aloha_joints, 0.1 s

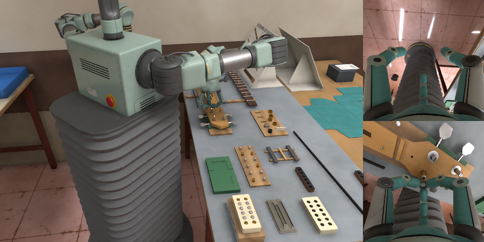R joints 95 33 -110 122 -121 87 21, 399 -129 73, 0 0 -100, -73 -68 0, 16, tips 0 -17 132, 14 8 132, -14 8 132. L joints 87 74 -76 122 -128 123 -4, 380 372 188, 0 -1 -100, 98 -18 1, 80, tips 0 48 147, 42 -24 146, -41 -24 146. Torso joints 372. Base. Camera -516 -736 709, 64 54 -55, 64 -77 -2
[1.522, 1.285, -1.332, 2.129, -2.225, 2.147, -0.075, 0.56, 0.000, 0.048, 0.147, 0.042, -0.024, 0.146, -0.041, -0.024, 0.146, 1.664, 0.580, -1.927, 2.137, -2.120, 1.515, 0.367, 0.11, 0.000, -0.017, 0.132, 0.014, 0.008, 0.132, -0.014, 0.008, 0.132, 0.372, 0.000, 0.000, 0.000]

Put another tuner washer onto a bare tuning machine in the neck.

[1.522, 1.285, -1.332, 2.129, -2.225, 2.147, -0.074, 0.56, 0.000, 0.048, 0.147, 0.042, -0.024, 0.146, -0.042, -0.024, 0.146, 1.661, 0.584, -1.930, 2.126, -2.119, 1.510, 0.355, 0.09, 0.000, -0.014, 0.131, 0.013, 0.006, 0.131, -0.013, 0.006, 0.131, 0.372, 0.000, 0.000, 0.000]
